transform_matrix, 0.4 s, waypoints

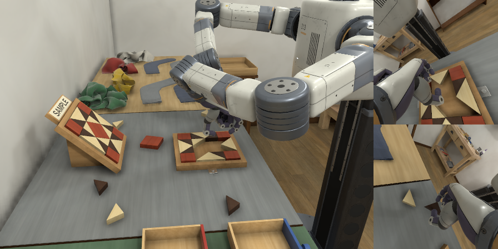R 363 -120 46, -1 1 -100, -77 -64 0, 13, tips 17 27 107, 18 66 108, 6 44 68, -10 40 60, -21 40 54. L 409 103 54, 1 4 -100, 98 21 1, 26, tips 16 -18 106, 17 -75 108, 6 -43 74, -10 -41 65, -21 -39 58. Camera 587 899 475, -8 -90 -43, -100 9 0
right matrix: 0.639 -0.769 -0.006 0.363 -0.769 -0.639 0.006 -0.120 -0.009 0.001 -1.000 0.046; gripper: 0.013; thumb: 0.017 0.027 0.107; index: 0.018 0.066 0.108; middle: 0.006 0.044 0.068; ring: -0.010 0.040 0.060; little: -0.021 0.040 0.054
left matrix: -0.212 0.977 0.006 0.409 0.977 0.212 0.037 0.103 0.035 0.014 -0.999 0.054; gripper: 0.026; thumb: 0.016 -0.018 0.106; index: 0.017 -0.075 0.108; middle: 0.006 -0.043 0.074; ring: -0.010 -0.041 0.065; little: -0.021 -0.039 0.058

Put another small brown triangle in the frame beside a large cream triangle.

right matrix: 0.992 -0.126 -0.008 0.380 -0.127 -0.992 -0.002 -0.035 -0.008 0.003 -1.000 0.052; gripper: 0.000; thumb: 0.017 0.032 0.104; index: 0.019 0.059 0.105; middle: 0.006 0.044 0.065; ring: -0.010 0.042 0.057; little: -0.021 0.041 0.052
left matrix: -0.818 0.576 -0.010 0.483 0.575 0.818 0.026 0.138 0.023 0.015 -1.000 0.060; ring: -0.010 -0.040 0.066; little: -0.021 -0.039 0.059
